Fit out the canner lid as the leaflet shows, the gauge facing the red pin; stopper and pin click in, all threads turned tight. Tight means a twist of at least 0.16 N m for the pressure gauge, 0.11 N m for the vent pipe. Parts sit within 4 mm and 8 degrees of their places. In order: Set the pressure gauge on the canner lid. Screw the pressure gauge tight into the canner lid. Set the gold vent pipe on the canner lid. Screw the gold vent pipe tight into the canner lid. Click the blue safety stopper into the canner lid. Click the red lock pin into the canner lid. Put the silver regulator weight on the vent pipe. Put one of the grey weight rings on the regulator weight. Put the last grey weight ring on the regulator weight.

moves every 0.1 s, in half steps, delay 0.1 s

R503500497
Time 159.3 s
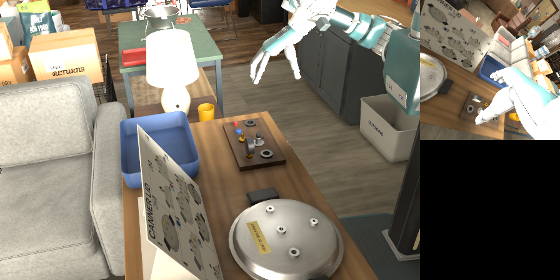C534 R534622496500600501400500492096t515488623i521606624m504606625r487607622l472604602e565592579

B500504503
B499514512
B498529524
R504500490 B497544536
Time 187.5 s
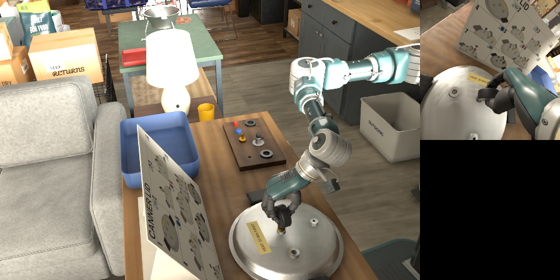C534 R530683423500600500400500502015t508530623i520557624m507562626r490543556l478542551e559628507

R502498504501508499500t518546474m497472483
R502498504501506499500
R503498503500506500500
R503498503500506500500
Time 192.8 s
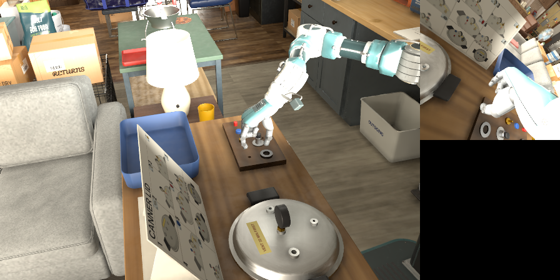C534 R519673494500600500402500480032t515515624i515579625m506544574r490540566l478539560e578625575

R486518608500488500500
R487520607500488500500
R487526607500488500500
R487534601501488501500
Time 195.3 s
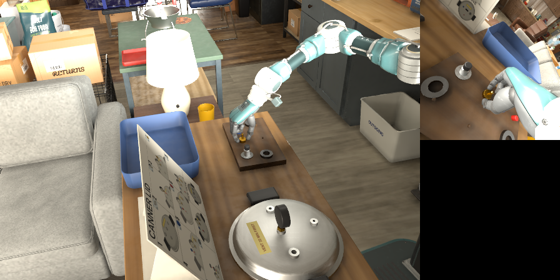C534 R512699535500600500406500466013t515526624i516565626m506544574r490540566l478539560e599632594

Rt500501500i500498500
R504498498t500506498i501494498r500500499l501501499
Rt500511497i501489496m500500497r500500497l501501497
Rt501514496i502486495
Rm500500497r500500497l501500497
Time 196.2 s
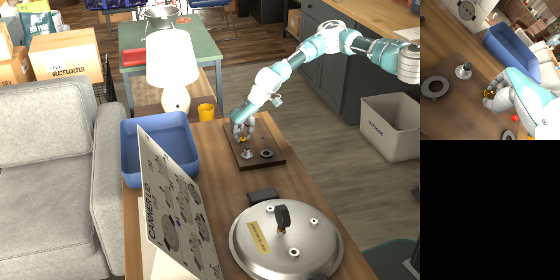C534 R513698535500600500406500466010t515529624i515563625m506544569r490540561l479540555e599632594

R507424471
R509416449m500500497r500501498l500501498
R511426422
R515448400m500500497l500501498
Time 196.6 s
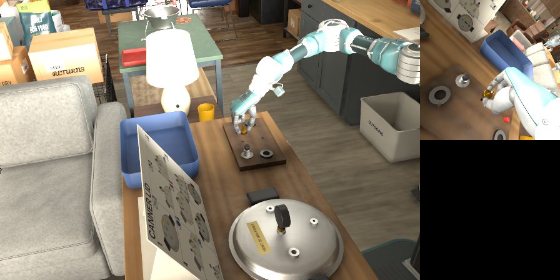C534 R513686531500600500406500466010t515529624i515563625m506544566r490540558l479541553e599630594

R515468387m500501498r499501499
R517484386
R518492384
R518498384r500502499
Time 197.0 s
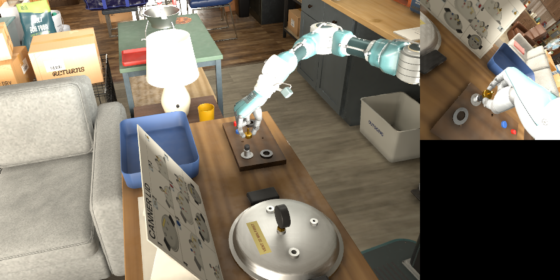C534 R516678510500600500406500466010t515529624i515563625m506545563r490541557l478542551e588630586

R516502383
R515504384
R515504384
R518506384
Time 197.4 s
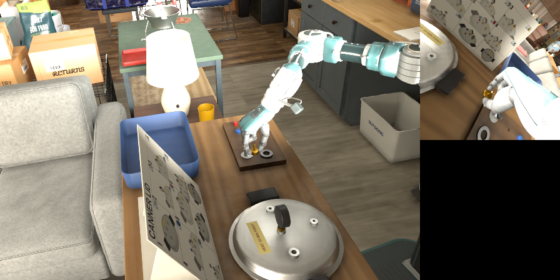C534 R519679484500600500406500466010t515529624i515563625m506545563r490543556l478542551e572632568

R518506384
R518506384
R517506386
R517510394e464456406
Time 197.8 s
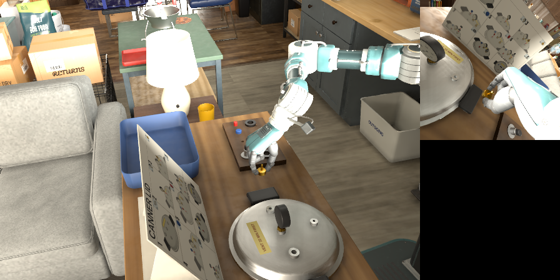C534 R522680464500600500406500466010t515529624i515563625m506545563r490543556l478542551e565634554

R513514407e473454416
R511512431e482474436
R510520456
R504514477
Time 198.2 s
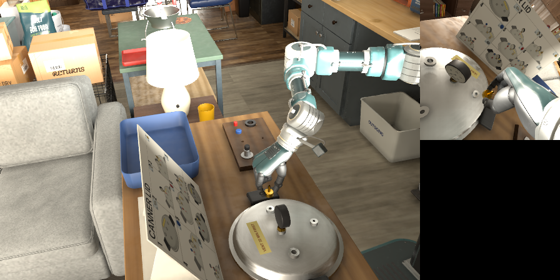C534 R525683445500600500406500466010t515529624i515563625m506545563r490543556l478542551e559629537

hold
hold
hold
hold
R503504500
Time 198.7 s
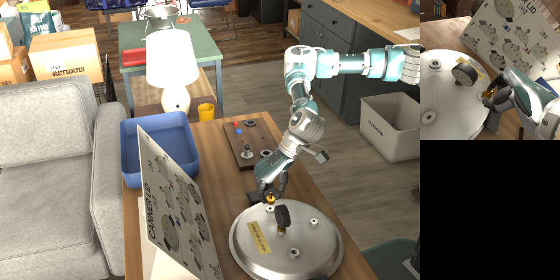C534 R525685442500600500406500466010t515529624i515563625m506545563r490543556l478542551e559630534

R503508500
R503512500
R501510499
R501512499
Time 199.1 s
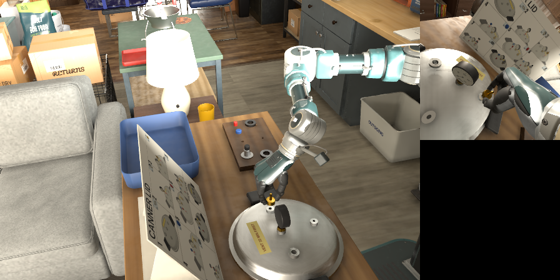C534 R525687442500600500406500466010t515529624i515563625m506545563r490543556l478542551e559631534

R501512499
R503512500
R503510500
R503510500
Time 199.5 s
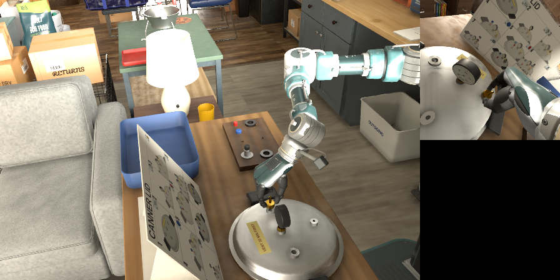C534 R525689442500600500406500466010t515529624i515563625m506545563r490543556l478542551e559632534

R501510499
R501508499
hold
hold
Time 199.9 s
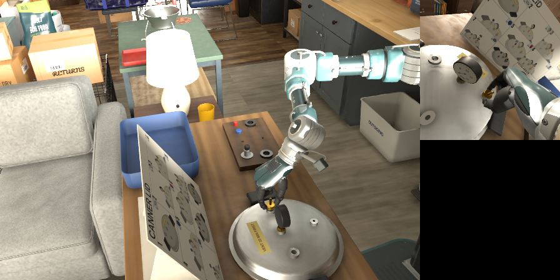C534 R525690442500600500406500466010t515529624i515563625m506545563r490543556l478542551e559633534

Rt501513497i502488497m500500501r500500501
Rt500500499i500501499m500500502l500500501
Rt499495500i500505500m500500503r500499502l500499502
Rt495496500i504504500r500499502
Rt490500500i510500500m500500502r500499502l501499502
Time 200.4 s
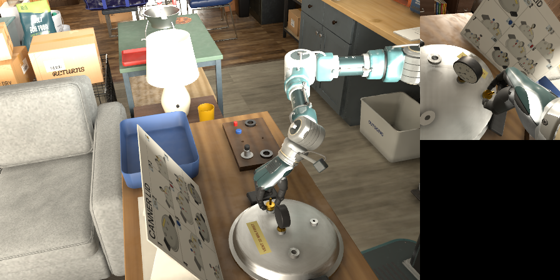C534 R525691442500600500406500466016t514525624i516567625m506545566r490542558l478541553e559633534

Rt486505500i513495500m500500502r500500502l501500502
Rt488507500i512493500r500500502
Rt496509500i505492500m500500502
Rt505512500i497489498r500500501l500500501
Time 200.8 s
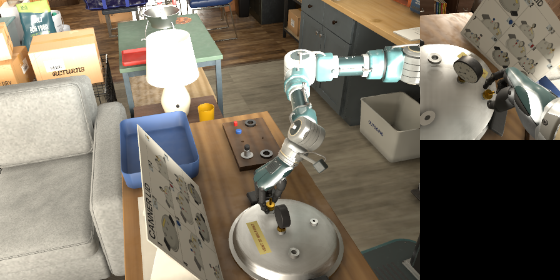C534 R525691442500600500406500466009t500530624i530561625m506545567r490542560l479541554e559633534

Rt511515498i492485495
Rt513510499i493489496r500500501
hold
Rt513509498i494490496m500500501
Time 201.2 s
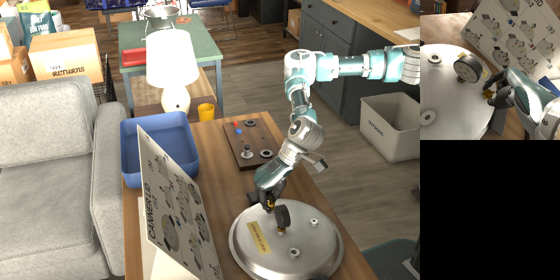C534 R525691442500600500406500466004t503533625i527557625m506545569r490542561l478541555e559633534

Rt513511497
Rt513512496i494489495l500500501
Rt513514496
Rt513515495i495487494
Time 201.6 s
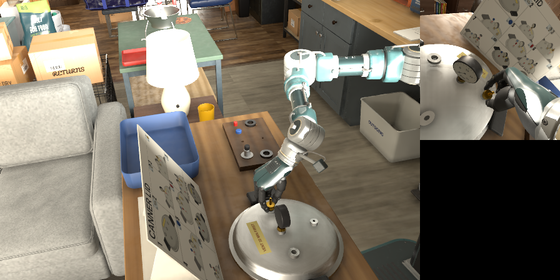C534 R525691443500600500406500466008t507530624i523560626m506545569r490542562l478541556e559633534

Ri496486495
hold
Rt504500500i496501500l501500500
Rt502498499i498503499
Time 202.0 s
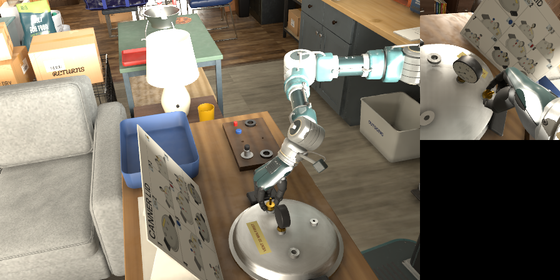C534 R525691443500600500406500466011t514528625i517563626m506545569r490542562l478541556e559633534

Rt502496499i499505499
Rt498497499i502503499r500500501
Rt492500500i507501500
Rt487504500i512497500
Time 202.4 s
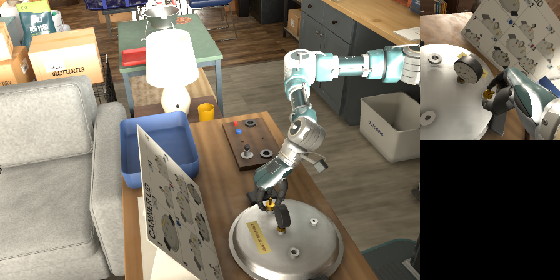C534 R525691442500600500406500466017t514524624i517567625m506545569r490542562l479541556e559633534

Rt486507500i513493500
Rt492508500i508492500
Rt501510500i500490499
Rt509514499i493487497
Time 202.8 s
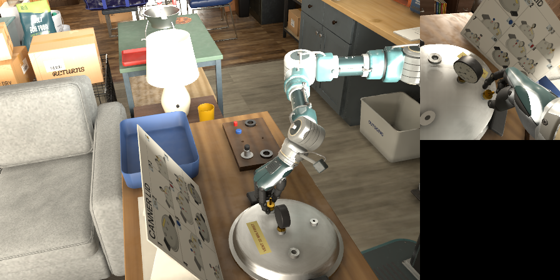C534 R525691442500600500406500466004t500533624i530558625m506545569r490542562l479541556e559633534

Rt512514498i492486495
Rt513509499i494490496
hold
Rt514510498i495490496
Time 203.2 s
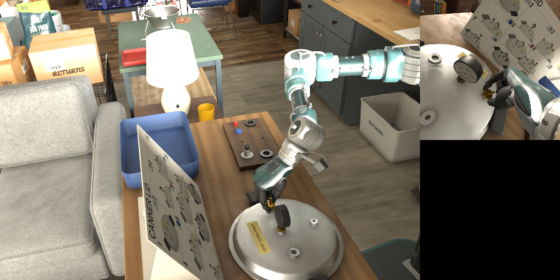C534 R525691442500600500406500466004t503533625i527557625m506545569r490542562l479541556e559633534

Rt513511497i494489495
Rt514512496i494489495
Rt513514495i494488494
Rt512515495i495487495
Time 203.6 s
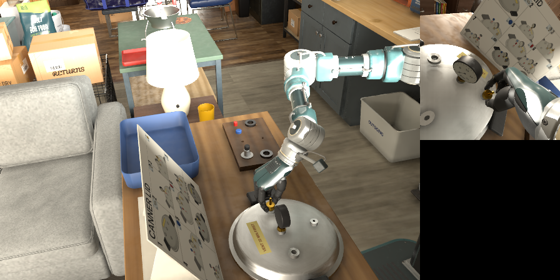C534 R525691443500600500406500466009t509529625i521561625m506545569r490542562l479541556e559633534

Rt511516495
hold
Rt502499500i498502500
Rt501496500i499505500
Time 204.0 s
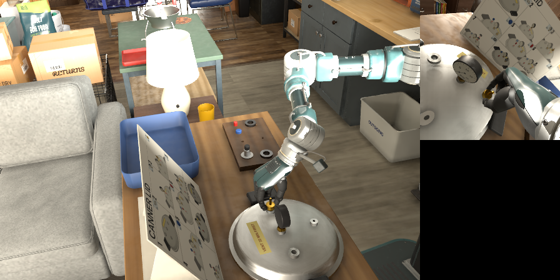C534 R525691443500600500406500466012t514527625i516563626m506545569r490542562l479541556e559633534

Rt500496500
Rt495498500i505502500
Rt489502500i511498500
Rt486506500i514494500
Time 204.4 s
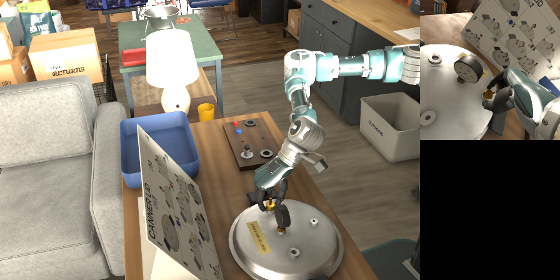C534 R525691442500600500406500466017t512524625i519567626m506545569r490542562l479541556e559633534

Rt489508499i510493499
Rt497510499i502491499
Rt506513499i495488497
Rt511514498i492485496
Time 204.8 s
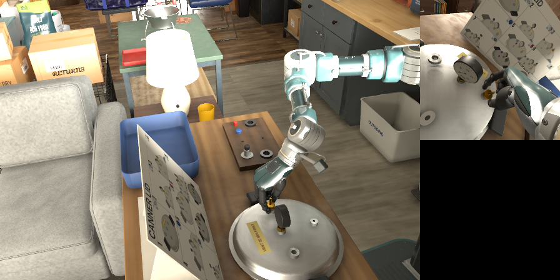C534 R525691442500600500406500466002t501534624i529557625m506545569r490542562l479541556e559633534

Rt513510499i494489496
Rt513509499i494490496
Rt513510498
Rt513511497i494489495
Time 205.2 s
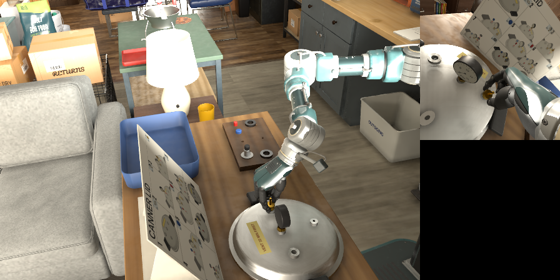C534 R525691442500600500406500466005t504532625i526558626m506545569r490542562l479541556e559633534

Rt513512496i494489495
Rt513513496
Rt512515495i495487494
Rt511516495
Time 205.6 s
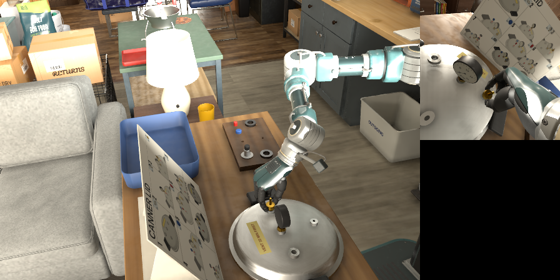C534 R525691442500600500406500466009t509529625i521561626m506545569r490542562l479541556e559633534

Rt510517495i498486495
Rt503500499i498501500
Rt502497499i499504500
Rt501496500i500505500
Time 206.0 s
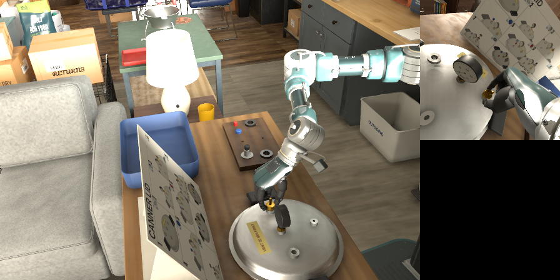C534 R525691443500600500406500466013t514526624i516564626m506545570r490542562l479541556e559633534

Rt497498500i503503500
Rt491500500i508500500
Rt486505500i512495500
R503500500t487507500i512493500
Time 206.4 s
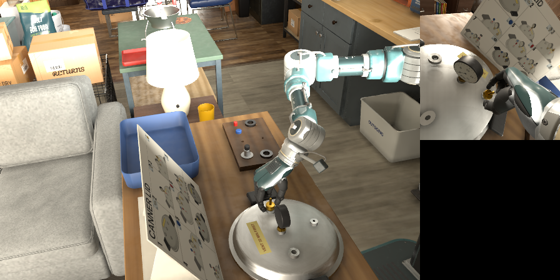C534 R525691442500600500406500466015t506525624i524566626m506545570r490542562l479541556e559633534

Rt494509500i507492500
Rt503511499i498490498
Rt510514498i493486496
Rt511514498i492486495
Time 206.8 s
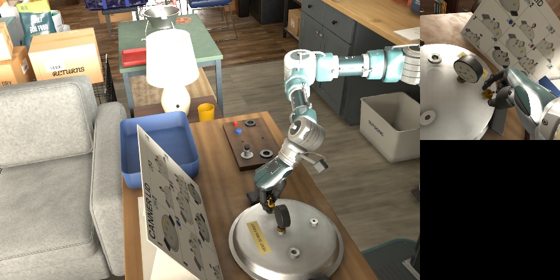C534 R525691443500600500406500466002t501534624i528557625m506545570r490542562l479541556e559633534

Rt513509499i494489496
hold
Rt514510497i495489495
Rt514511497i494489495
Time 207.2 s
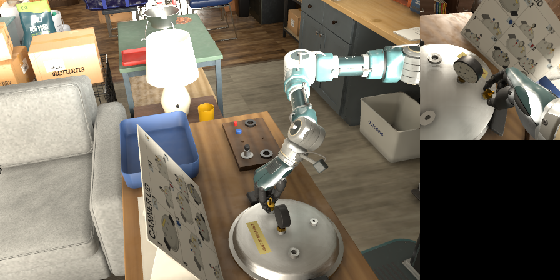C534 R525691443500600500406500466005t504532625i526558626m506545570r490542562l479541556e559633534

Rt514512496i494488494
Ri494487494
Rt512515495
Ri497485495
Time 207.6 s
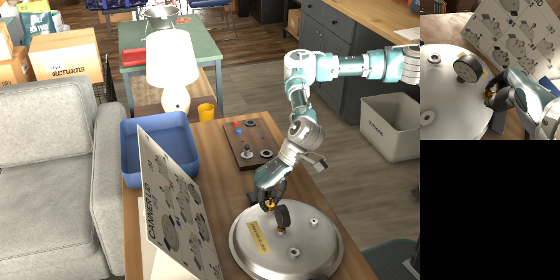C534 R525691443500600500406500466010t511528625i519562626m506545570r490542562l479541556e559633534

Rt509517495i499485495
Rt502498500i498502500
Rt500496500i499505500
Rt498496499i501504499
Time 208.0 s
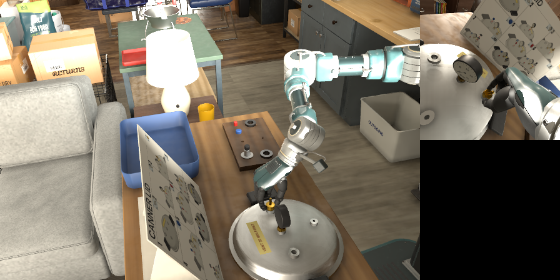C534 R525691443500600500406500466013t515527625i516564626m506545570r490542562l479541556e559633534

Rt493498499i506501499
Rt488503500i512497500
Rt486506500i514494500
Rt490508500i509493500
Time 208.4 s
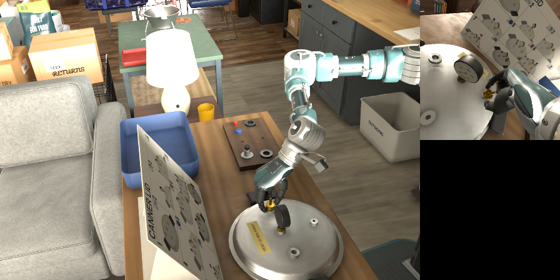C534 R525691442500600500406500466013t504527624i527564625m506545570r490542562l479541556e559633534

Rt499510500i501491499
Rt508513499i494487497
Rt512515498i492485496
Rt513509499i494489497
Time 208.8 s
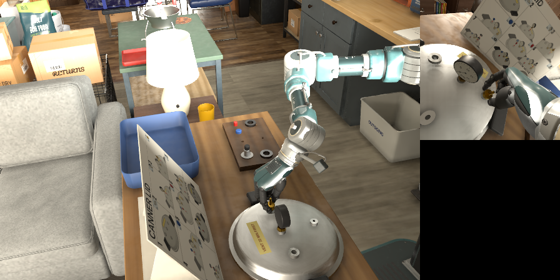C534 R525691443500600500406500466002t501534624i529557625m506545570r490542562l479541556e559633534

Ri494490496
R501500499t513510498
Rt513511497i494489495
Rt513513496i494489495
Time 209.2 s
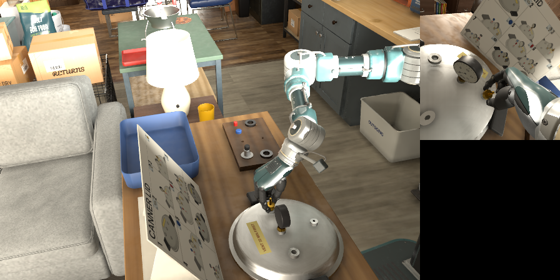C534 R525691442500600500406500466006t505531625i525558626m506545570r490542562l479541556e559633534

Rt514514495i494488494
Ri495487494
Rt511516495i496486495
Rt509517495
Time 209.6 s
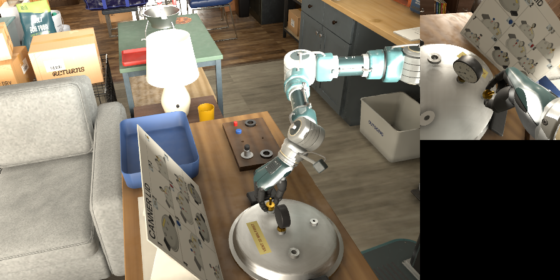C534 R525691443500600500406500466010t512528625i518562625m506545570r490542562l479541556e559633534

Rt503500499i498502500
Rt501496499i499504499
Rt500496499i500505499
Rt496498500i504503500
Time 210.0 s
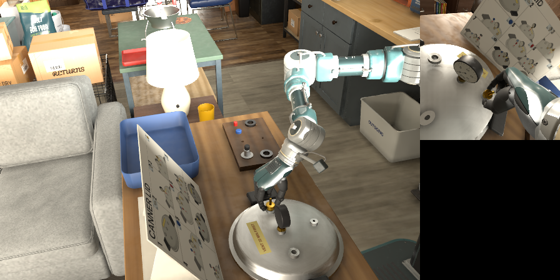C534 R525691442500600500406500466014t515526624i515565625m506545570r490542562l479541556e559633534

Rt490501500i510499500
Rt486505500i513495500
Rt487507500i511493500
Rt495509500i504492500
